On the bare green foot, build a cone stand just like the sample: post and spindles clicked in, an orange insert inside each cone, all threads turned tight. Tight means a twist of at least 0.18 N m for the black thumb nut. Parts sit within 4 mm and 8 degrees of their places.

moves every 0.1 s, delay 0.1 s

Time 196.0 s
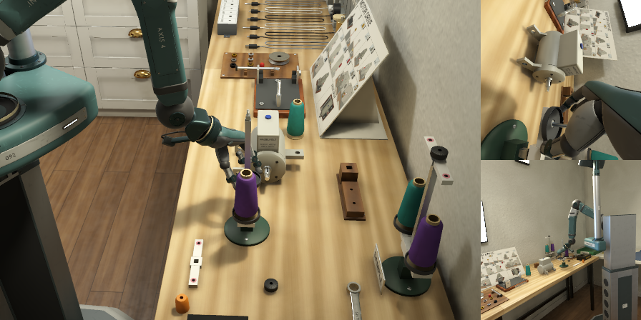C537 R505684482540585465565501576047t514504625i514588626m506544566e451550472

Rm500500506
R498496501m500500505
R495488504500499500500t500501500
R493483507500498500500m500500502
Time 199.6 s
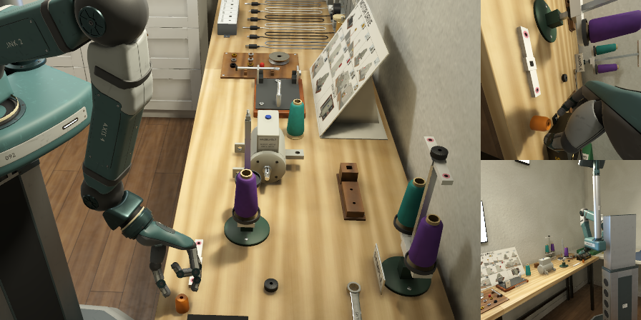C537 R473701416514583446597500525023t515520624i515573625m506543574e458570426

R501517496500501500500
R500509498
R500503500
hold
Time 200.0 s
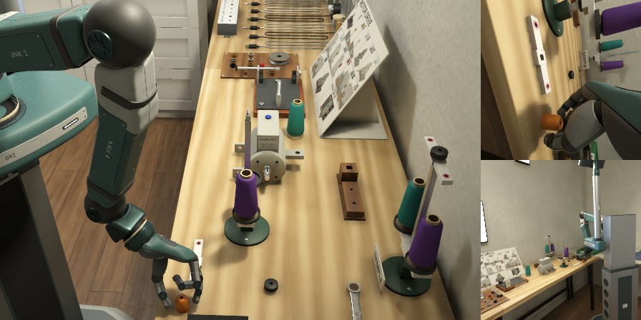C537 R474706415514583446597500524023t515520624i515573625m506543574e460575424

Rt500505500i500495500
hold
Rt500505500i500495500
Rt500504500i500495500
Rt500504500i500495500
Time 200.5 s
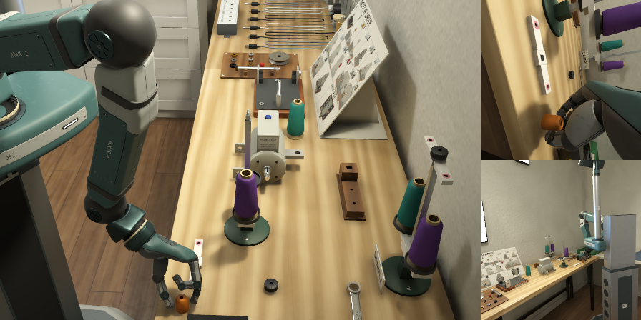C537 R474706415514583446597500524015t515526624i515568626m506543574e460575424

Rt500504500i500495500
Rt500504500i500494500
Rt500501500i500498500
Rt500504499i501494498m500500498
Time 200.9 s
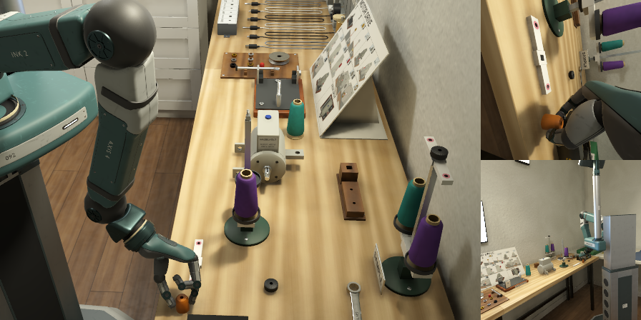C537 R474706415514583446597500524011t515528625i515564626m506543574e460575424

Rt500508498i501492497m500500497
Rm500500497
R500497500t501511498i501492498m500500497
R500494500t501511497i501491498m500500497
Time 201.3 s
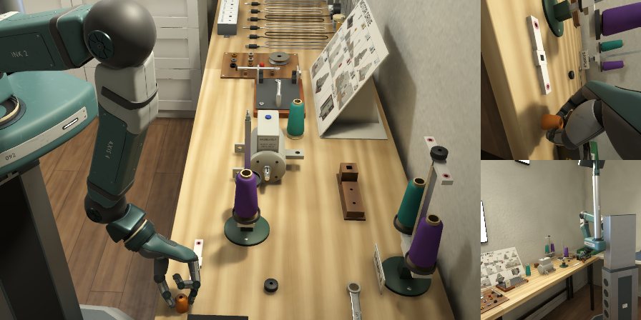C537 R474706415514583446597500524010t515528624i515563625m506544572e460574424

R500488500m500500497
R500482500m500500497
R500479500i502489497m500500497
R499481500t501509498m500500497
